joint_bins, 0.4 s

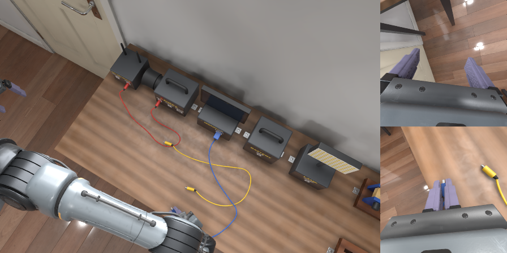R joints -22 89 -79 82 39 45 -137, 89 -531 913, 33 63 -71, 88 -47 0, 11. L joints -28 -8 -1 134 40 -108 11, 253 206 983, 4 -33 -94, -79 57 -23, 94. Torso joints 674. Base. Camera 90 -600 2110, 26 11 -96, 36 -93 -1

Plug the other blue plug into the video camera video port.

124 153 121 167 148 103 145 20 128 128 128 128 128 128 128 255 128 128 128 128
